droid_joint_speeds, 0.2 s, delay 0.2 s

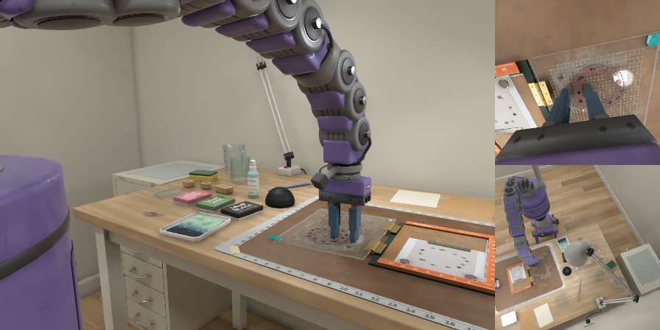R joints 20 28 -12 9 1 20 -8, 696 -48 21, 1 -3 -100, -20 98 -4, 31. Torso joints 105. Base. Camera 64 -431 311, 67 72 -19, 73 -68 -2

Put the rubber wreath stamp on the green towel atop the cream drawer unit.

[0.00, 0.00, 0.00, 0.00, 0.00, 0.00, 0.00, 1.00, 0.000, 0.000, 0.000, 0.00]
